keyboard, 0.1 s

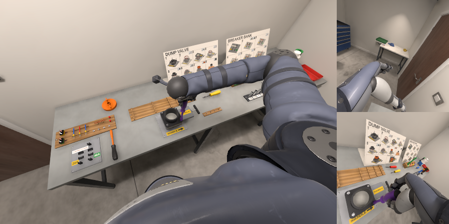R 74 500 380, 0 100 -1, 54 1 84, 20, tips 14 28 124, 24 61 126, 5 66 125, -11 43 56, -22 42 51. L -506 151 99, -65 54 53, 63 0 78, 96, tips 15 12 123, 21 -106 124, 4 -106 125, -13 -107 122, -28 -104 102. Base. Head -22 57. Camera 1615, 0 84 54, 100 0 0

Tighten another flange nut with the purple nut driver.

R> d1 r3 e5 x15
